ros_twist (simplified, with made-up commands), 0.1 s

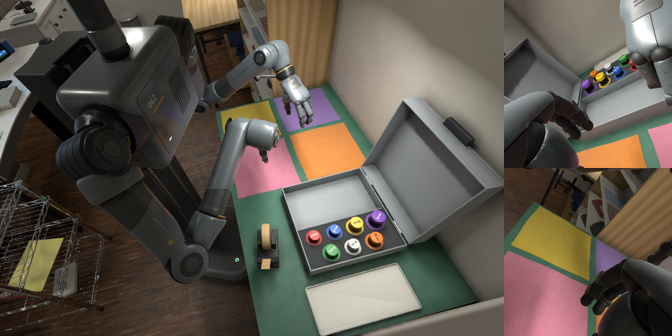R 330 85 932, 0 0 -100, -9 100 0, 50, tips 16 14 124, 27 80 125, 6 80 125, -13 40 66. L 420 222 970, 9 -7 -99, -70 71 -12, 73, tips 17 -3 124, 28 -92 125, 6 -92 125, -13 -40 67. Base. Camera 476 -449 1599, -22 55 -80, 97 19 -13

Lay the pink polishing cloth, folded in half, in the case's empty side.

right_twist: {linear: {x: -0.132, y: 0.025, z: -0.086}, angular: {x: 0.00, y: -0.02, z: 0.40}}
right_gripper: {position: 0.051}
right_thumb: {thumb_x: 0.000, thumb_y: 0.000, thumb_z: 0.000}
right_index: {index_x: 0.000, index_y: 0.000, index_z: 0.000}
right_middle: {middle_x: 0.000, middle_y: 0.000, middle_z: 0.000}
right_ring: {ring_x: 0.000, ring_y: 0.000, ring_z: 0.000}
left_twist: {linear: {x: -0.073, y: -0.057, z: -0.145}, angular: {x: 0.11, y: 0.09, z: -0.42}}
left_gripper: {position: 0.060}
left_thumb: {thumb_x: 0.000, thumb_y: 0.101, thumb_z: 0.000}
left_index: {index_x: 0.009, index_y: -0.040, index_z: 0.000}
left_middle: {middle_x: 0.000, middle_y: -0.028, middle_z: 0.010}
left_ring: {ring_x: 0.000, ring_y: 0.010, ring_z: 0.020}
cmd_vel: {linear: {x: 0.000, y: 0.000}, angular: {z: 0.00}}
